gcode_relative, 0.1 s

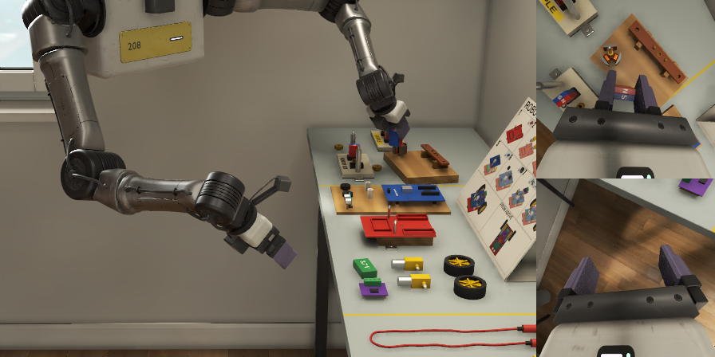R 596 -153 906, 6 66 -74, 99 -15 -5, 94. L 377 569 936, 2 64 -77, 100 -3 0, 29. Base. Camera 1554 -1152 1557, -65 68 -35, 72 69 0

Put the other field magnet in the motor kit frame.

T2 G91 G1 X-1.6 Y-2.2 Z1.5 A0.0 B0.0 C-4.1 S0.4
